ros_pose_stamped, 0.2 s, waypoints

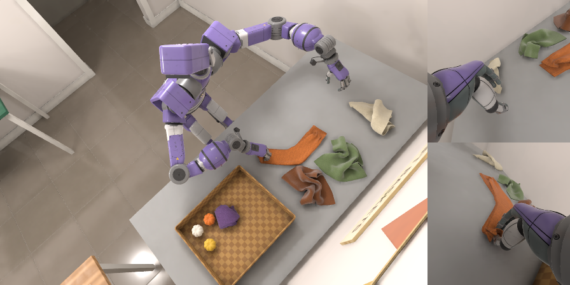R 457 -92 15, 8 4 -100, 88 47 9, 11, tips 17 40 120, 21 63 123, 4 69 124, -13 69 122. L 606 364 152, 0 0 -100, -99 17 0, 52, tips 14 -13 124, 21 -80 125, 4 -80 126, -13 -81 122. Base. Camera 760 -518 1311, -39 24 -89, 80 57 -19
right_pose: {position: {x: 0.4567, y: -0.0924, z: 0.0152}, orientation: {x: 0.515, y: 0.856, z: 0.040, w: 0.024}}
right_gripper: {position: 0.0111}
right_thumb: {thumb_x: 0.0168, thumb_y: 0.0396, thumb_z: 0.1199}
right_index: {index_x: 0.0208, index_y: 0.0626, index_z: 0.1232}
right_middle: {middle_x: 0.0040, middle_y: 0.0688, middle_z: 0.1238}
right_ring: {ring_x: -0.0127, ring_y: 0.0687, ring_z: 0.1216}
left_pose: {position: {x: 0.6064, y: 0.3642, z: 0.1524}, orientation: {x: -0.645, y: 0.764, z: 0.000, w: 0.000}}
left_gripper: {position: 0.0521}
left_thumb: {thumb_x: 0.0144, thumb_y: -0.0132, thumb_z: 0.1244}
left_index: {index_x: 0.0209, index_y: -0.0801, index_z: 0.1252}
left_middle: {middle_x: 0.0040, middle_y: -0.0805, middle_z: 0.1256}
left_ring: {ring_x: -0.0125, ring_y: -0.0805, ring_z: 0.1217}
base: {forward: 0.0000, left: 0.0000, turn_left: 0.000}

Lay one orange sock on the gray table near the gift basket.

right_pose: {position: {x: 0.4595, y: -0.0914, z: 0.0152}, orientation: {x: 0.514, y: 0.856, z: 0.048, w: 0.028}}
right_gripper: {position: 0.0007}
right_thumb: {thumb_x: 0.0167, thumb_y: 0.0454, thumb_z: 0.1189}
right_index: {index_x: 0.0208, index_y: 0.0568, index_z: 0.1222}
right_middle: {middle_x: 0.0040, middle_y: 0.0635, middle_z: 0.1233}
right_ring: {ring_x: -0.0127, ring_y: 0.0643, ring_z: 0.1216}
left_pose: {position: {x: 0.6067, y: 0.3643, z: 0.1521}, orientation: {x: -0.645, y: 0.764, z: 0.000, w: 0.000}}
left_thumb: {thumb_x: 0.0145, thumb_y: -0.0137, thumb_z: 0.1244}
left_index: {index_x: 0.0209, index_y: -0.0803, index_z: 0.1252}
left_middle: {middle_x: 0.0040, middle_y: -0.0799, middle_z: 0.1255}
left_ring: {ring_x: -0.0125, ring_y: -0.0801, ring_z: 0.1217}
